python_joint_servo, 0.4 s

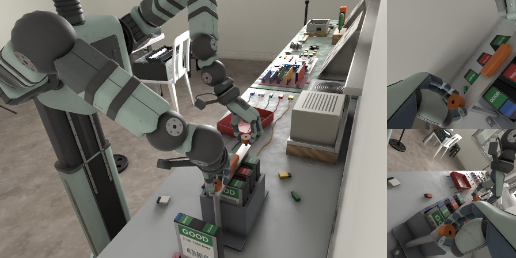R joints 118 16 17 83 -18 -47 -95, 507 -114 192, -1 0 -100, -23 97 0, 21, tips 14 22 104, 18 55 105, 3 56 105, -11 51 103. L joints 126 10 37 114 38 20 2, 509 86 194, -1 0 -100, -100 5 1, 22, tips 14 -22 104, 18 -56 106, 3 -57 106, -11 -48 103. Torso joints 817. Base. Camera 758 -570 650, -46 73 -51, 87 48 -11
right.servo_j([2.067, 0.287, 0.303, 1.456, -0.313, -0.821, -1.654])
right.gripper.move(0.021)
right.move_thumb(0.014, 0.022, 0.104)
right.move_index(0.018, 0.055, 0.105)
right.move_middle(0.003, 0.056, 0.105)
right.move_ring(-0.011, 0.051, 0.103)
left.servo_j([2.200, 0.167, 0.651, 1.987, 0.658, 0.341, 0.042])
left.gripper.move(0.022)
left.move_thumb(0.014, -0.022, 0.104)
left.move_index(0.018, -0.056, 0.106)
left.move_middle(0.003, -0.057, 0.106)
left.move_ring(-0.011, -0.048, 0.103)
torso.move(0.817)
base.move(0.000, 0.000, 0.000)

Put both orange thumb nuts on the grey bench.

right.servo_j([1.906, 0.107, 0.272, 1.065, -0.503, -1.351, -1.977])
right.gripper.move(0.006)
right.move_thumb(0.013, 0.039, 0.099)
right.move_index(0.017, 0.046, 0.103)
right.move_middle(0.003, 0.051, 0.103)
left.servo_j([2.125, -0.102, 0.757, 1.761, 1.122, 0.027, 0.804])
left.gripper.move(0.007)
left.move_thumb(0.015, -0.031, 0.102)
left.move_index(0.017, -0.047, 0.104)
left.move_middle(0.004, -0.053, 0.105)
